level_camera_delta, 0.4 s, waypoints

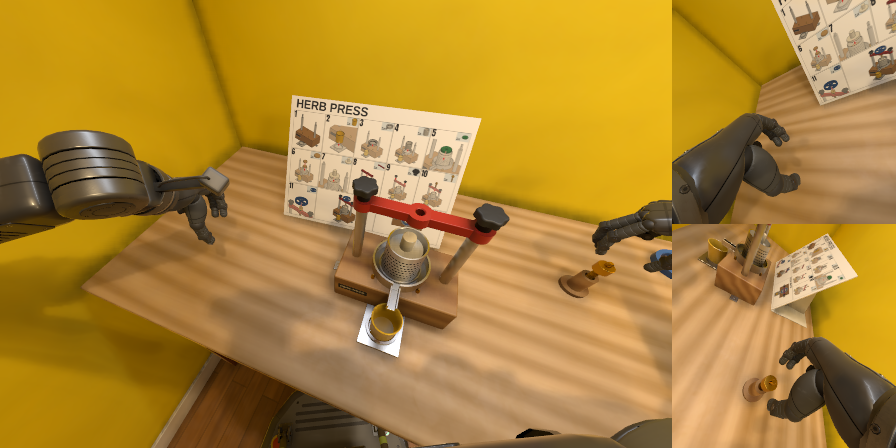R 532 360 237, 0 100 0, -80 0 60, 56, tips 15 12 124, 23 82 125, 6 82 125, -10 40 66, -21 39 59. L -234 345 297, -1 100 0, 8 0 -100, 52, tips 15 -13 125, 24 -80 126, 7 -80 125, -10 -40 66, -22 -40 60. Base. Head -5 45. Camera 489, 0 76 65, 100 0 0

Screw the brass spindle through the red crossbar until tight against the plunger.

R499508501500499500492t500506500i500495500m500495500l500500500 Lt500500500i500500500r500500500l500500499 B500500500 E499500
